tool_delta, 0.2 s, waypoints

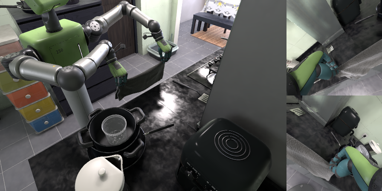R -135 615 753, 0 100 0, 67 0 -75, 0, tips 16 35 124, 22 49 125, 7 49 126, -13 47 122, -28 49 110. L 120 612 981, 1 100 -1, -68 1 74, 0, tips 14 -37 125, 19 -54 126, 3 -51 126, -13 -47 122, -27 -49 109. Camera 1659, -2 69 72, 100 3 0

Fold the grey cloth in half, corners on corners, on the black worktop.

R500500500500500500501t503530487i497482491m498490494r500501500l500500500 L500500500t505466483i500520491m501511495r500500500l500500500
